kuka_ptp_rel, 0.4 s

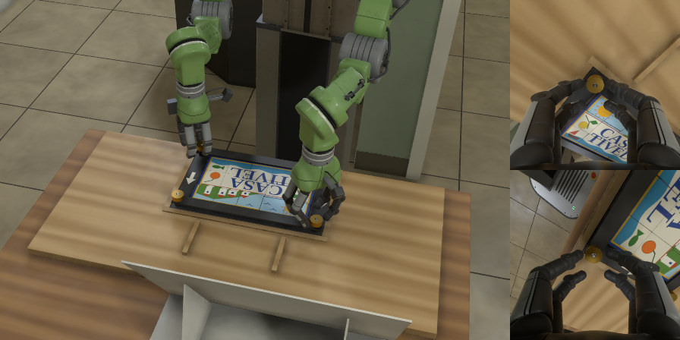R joints -15 -22 30 105 117 151 92, 362 -125 55, 0 0 -100, 77 64 -1, 31, tips 18 -24 146, 18 23 146, -18 22 146, -18 -22 146. L joints -2 -11 43 76 127 139 -97, 471 186 55, 0 0 -100, 70 -72 0, 31, tips 19 24 147, 18 -24 147, -18 -22 146, -18 22 146. Torso joints 808. Base. Camera 1394 403 1004, -70 -26 -66, -35 94 1

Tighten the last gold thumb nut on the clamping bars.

R: PTP_REL {A1 -2.14, A2 -3.01, A3 7.69, A4 -6.38, A5 3.52, A6 -4.19, A7 -42.58}
R: GRIP(31.9)
L: PTP_REL {A1 -0.56, A2 6.85, A3 -8.71, A4 3.02, A5 -1.94, A6 2.48, A7 48.54}
L: GRIP(31.2)
